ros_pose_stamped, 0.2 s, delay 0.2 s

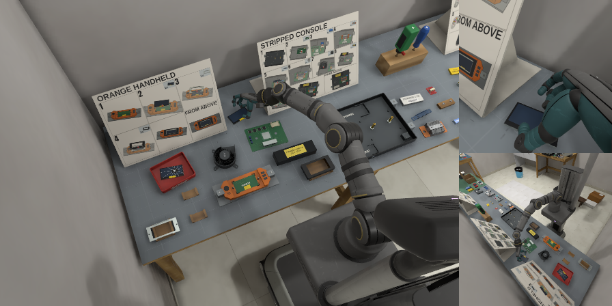R 679 146 43, -13 58 -81, 98 22 -1, 34, tips 13 7 93, 13 72 94, 5 36 62. Base. Camera -50 472 1244, 42 -17 -89, -38 -92 -1
pose: {position: {x: 0.6788, y: 0.1459, z: 0.0428}, orientation: {x: -0.594, y: -0.742, z: -0.192, w: 0.244}}
gripper: {position: 0.0343}
thumb: {thumb_x: 0.0133, thumb_y: 0.0071, thumb_z: 0.0928}
index: {index_x: 0.0129, index_y: 0.0718, index_z: 0.0942}
middle: {middle_x: 0.0050, middle_y: 0.0362, middle_z: 0.0618}
base: {forward: 0.0000, left: 0.0000, turn_left: 0.000}

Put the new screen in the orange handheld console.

pose: {position: {x: 0.6870, y: 0.1401, z: 0.0205}, orientation: {x: -0.591, y: -0.744, z: -0.194, w: 0.242}}
gripper: {position: 0.0345}
thumb: {thumb_x: 0.0132, thumb_y: 0.0070, thumb_z: 0.0927}
index: {index_x: 0.0128, index_y: 0.0726, index_z: 0.0939}
middle: {middle_x: 0.0050, middle_y: 0.0363, middle_z: 0.0617}
base: {forward: 0.0000, left: -0.0002, turn_left: 0.000}
